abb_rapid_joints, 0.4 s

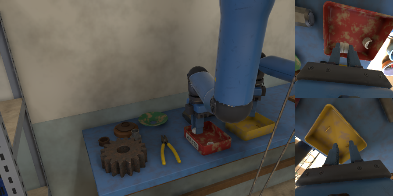R joints -13 -2 97 0 -95 136, 413 -138 78, 0 0 -100, 84 -55 0, 31. L joints -16 0 90 0 -91 105, 421 119 57, -1 1 -100, -100 2 1, 23. Torso joints 832. Base. Camera -358 586 595, 87 -30 -40, -35 -93 -7
T_ROB_R: MoveAbsJ [-13.2,-2.2,97.0,0.0,-94.8,136.3], vmax, fine, tool0;
T_ROB_R: g_MoveTo 30.9;
T_ROB_L: MoveAbsJ [-16.1,0.3,90.5,-0.4,-91.3,105.1], vmax, fine, tool0;
T_ROB_L: g_MoveTo 23.1;
Set_torso [831.6];
Set_base [0.0,0.0,0.0];

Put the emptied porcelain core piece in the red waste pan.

T_ROB_R: MoveAbsJ [-13.2,-2.3,97.0,0.0,-94.8,136.2], vmax, fine, tool0;
T_ROB_L: MoveAbsJ [-16.0,1.0,83.3,-0.3,-84.6,105.1], vmax, fine, tool0;
T_ROB_L: g_MoveTo 0.5;
Set_base [0.1,0.1,0.0];
